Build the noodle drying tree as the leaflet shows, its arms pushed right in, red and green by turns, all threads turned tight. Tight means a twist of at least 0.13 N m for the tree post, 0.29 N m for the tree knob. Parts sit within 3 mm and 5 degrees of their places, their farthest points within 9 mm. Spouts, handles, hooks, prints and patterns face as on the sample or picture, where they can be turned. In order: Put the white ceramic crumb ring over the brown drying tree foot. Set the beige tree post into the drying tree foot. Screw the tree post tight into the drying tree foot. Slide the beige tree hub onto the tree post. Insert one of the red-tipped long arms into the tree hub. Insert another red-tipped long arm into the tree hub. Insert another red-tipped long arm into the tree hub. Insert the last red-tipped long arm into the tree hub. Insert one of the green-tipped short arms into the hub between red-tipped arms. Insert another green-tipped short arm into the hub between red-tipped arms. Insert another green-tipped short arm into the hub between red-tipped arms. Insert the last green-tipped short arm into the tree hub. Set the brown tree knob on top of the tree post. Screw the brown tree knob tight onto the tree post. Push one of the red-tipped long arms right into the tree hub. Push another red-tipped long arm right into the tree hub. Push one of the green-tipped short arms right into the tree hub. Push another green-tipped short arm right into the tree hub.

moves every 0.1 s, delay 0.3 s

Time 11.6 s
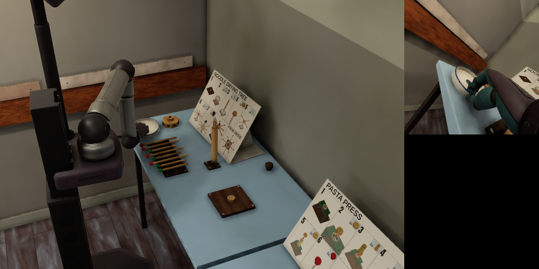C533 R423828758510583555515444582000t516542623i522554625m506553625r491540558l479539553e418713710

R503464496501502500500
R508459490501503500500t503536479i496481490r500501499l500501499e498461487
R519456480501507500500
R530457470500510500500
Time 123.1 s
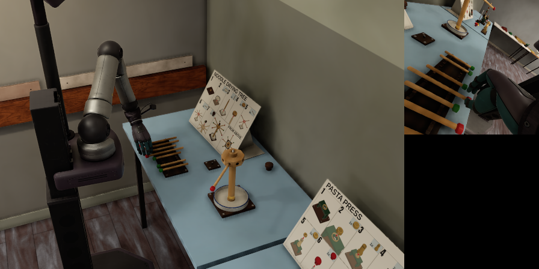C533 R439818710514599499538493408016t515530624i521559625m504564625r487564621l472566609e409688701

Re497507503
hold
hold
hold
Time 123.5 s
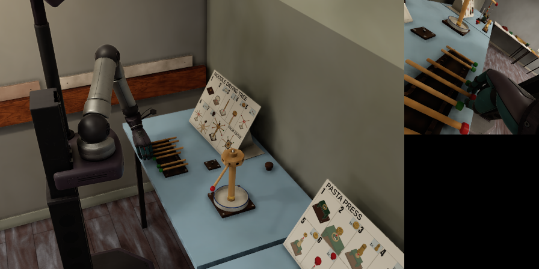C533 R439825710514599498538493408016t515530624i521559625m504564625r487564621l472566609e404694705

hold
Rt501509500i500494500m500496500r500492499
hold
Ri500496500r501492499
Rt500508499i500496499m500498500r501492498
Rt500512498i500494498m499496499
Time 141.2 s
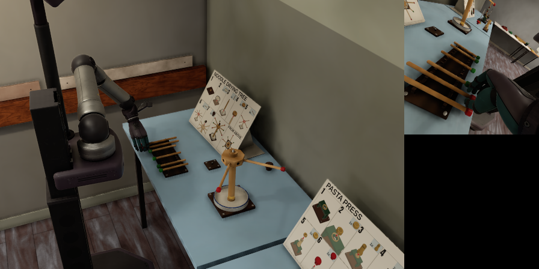C533 R433824726515599498538493408016t515530624i521560625m504563626r488564621l472566609e377706707

Rt500507500i500494500m500496500r500493500
Rt500509500r500491498
Rr500491498
Rt501508499i500496499r501491497
Rt501512498i500495499m500497499
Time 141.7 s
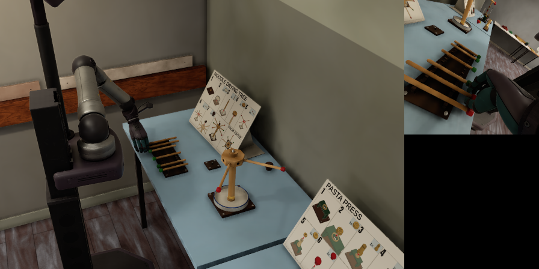C533 R433825725515599499537493408010t515534625i521557626m504561626r487559621l472566609e378707707

Rt501517496i500493498m500496498
Rt501520494i500491497m500494497r500497499
Rm500493496r500496498
Rt499517494r500495498
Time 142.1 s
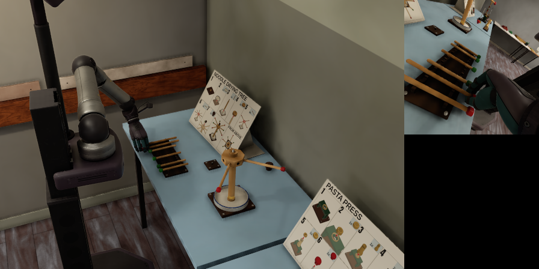C533 R433825726515599499538493408008t515536626i521557626m504561626r488551619l472566609e378707707

hold
hold
R500488498
R502476494500501500500
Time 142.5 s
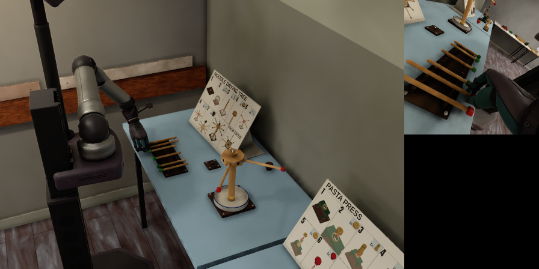C533 R433824726515599499538493408007t515536626i522556626m504561625r488548617l472566609e378707707

R511465481501505499500
R520462466501510499500
R528462454501514499500
R531464449501515500500
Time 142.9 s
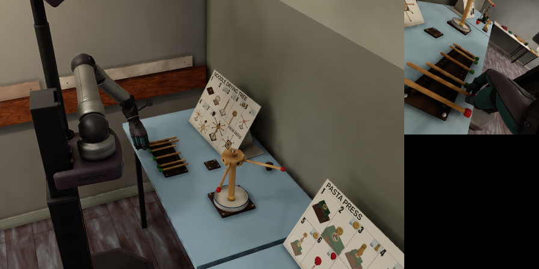C533 R433820725515599499537493407007t515536626i522556626m503560625r488547617l472566609e377705706

R532464448501515499500
R531464447501515499500
R531464447501516499500
R531465447501516499500
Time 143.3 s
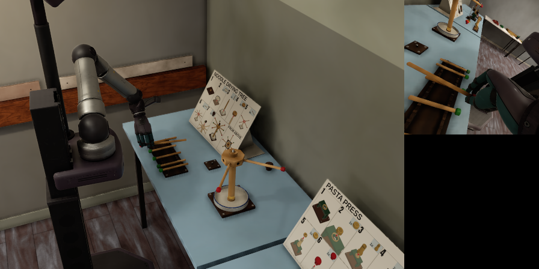C533 R444806708515599498520495402007t515536626i522556626m503560625r488547617l472566609e383689700

R532465448501516499500e525471481
R532464448501515499500e525472479
R532464447502515499500e524474479
R531464447502516499500e522477479
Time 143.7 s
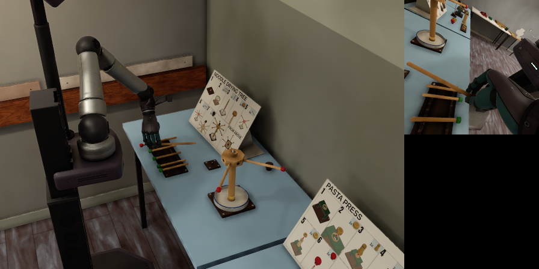C533 R454795692516599497504496400007t515536626i522556626m503560625r488547617l472566609e388681696

R531464447501516499500
R531465448501516499500
R530465449501515499500
R529469452501514499500
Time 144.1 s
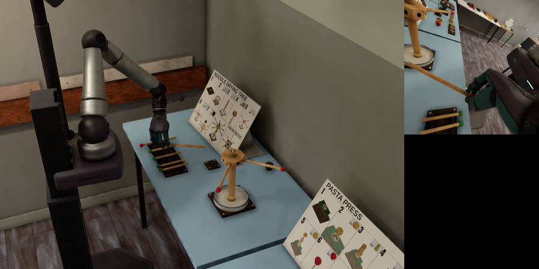C533 R465783674516599496486498401007t515536626i522556626m503560625r488547617l472566609e397672689

R526481463501510499500
R522494475500506499500
R514502487
hold
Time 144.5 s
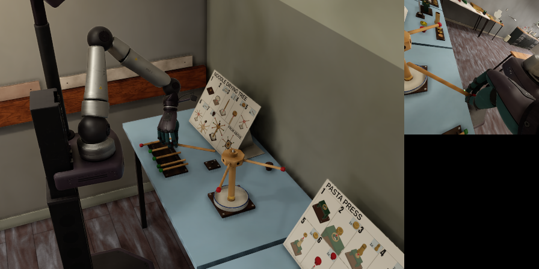C533 R476771656516599495467500405007t515536626i522556626m503560625r488547617l472566609e406665681

hold
hold
hold
hold
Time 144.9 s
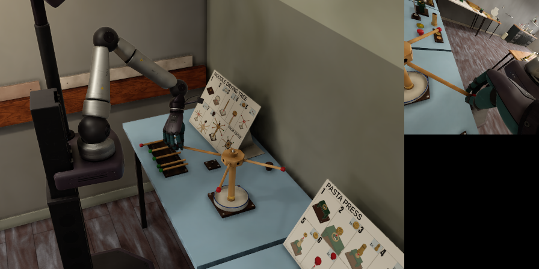C533 R480772653516599494465500406007t515536626i522556626m503560625r488547617l472566609e410667682

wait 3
R501500497
R503500496
hold
hold
R502499498
R504499497
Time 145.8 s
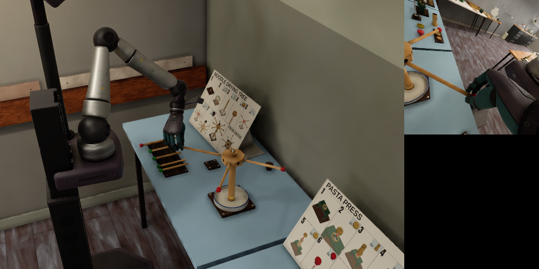C533 R481772653516599494465500406007t515536626i522556626m503560625r488547617l472566609e410667682

R506500496
R506500496
hold
hold
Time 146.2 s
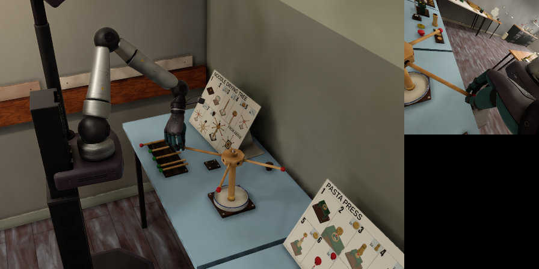C533 R482772653516599494465500406007t515536626i522556626m503560625r488547617l472566609e411667683

hold
R500499498
R500499497
R505499495
